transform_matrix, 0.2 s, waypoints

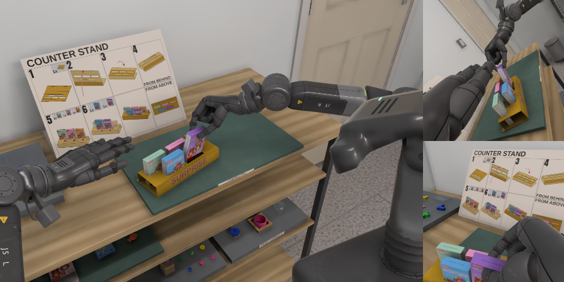R 617 100 138, -9 66 -75, 91 36 21, 4, tips 15 35 124, 15 63 125, 7 45 63, -10 42 56, -22 42 51. L 496 357 149, 23 -43 -87, -41 77 -48, 30, tips 55 -104 75, 27 -143 97, 4 -153 102, -17 -142 101, -40 -121 88. Base. Camera -110 377 697, 73 -32 -60, -40 -92 0
right matrix: -0.401 0.912 -0.089 0.617 0.661 0.355 0.661 0.100 0.634 0.206 -0.745 0.138; gripper: 0.004; thumb: 0.015 0.035 0.124; index: 0.015 0.063 0.125; middle: 0.007 0.045 0.063; ring: -0.010 0.042 0.056; little: -0.022 0.042 0.051
left matrix: -0.881 -0.412 0.231 0.496 -0.473 0.771 -0.426 0.357 -0.003 -0.485 -0.875 0.149; gripper: 0.030; thumb: 0.055 -0.104 0.075; index: 0.027 -0.143 0.097; middle: 0.004 -0.153 0.102; ring: -0.017 -0.142 0.101; little: -0.040 -0.121 0.088
base: 0.000 0.000 0.000

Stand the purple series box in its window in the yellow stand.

right matrix: -0.395 0.917 -0.046 0.616 0.670 0.322 0.669 0.094 0.629 0.233 -0.742 0.130; gripper: 0.000; thumb: 0.016 0.046 0.120; index: 0.017 0.051 0.122; ring: -0.010 0.042 0.057; little: -0.021 0.040 0.053
left matrix: -0.877 -0.425 0.225 0.496 -0.481 0.771 -0.418 0.357 0.004 -0.475 -0.880 0.148; gripper: 0.029; ring: -0.017 -0.145 0.097; little: -0.040 -0.123 0.085
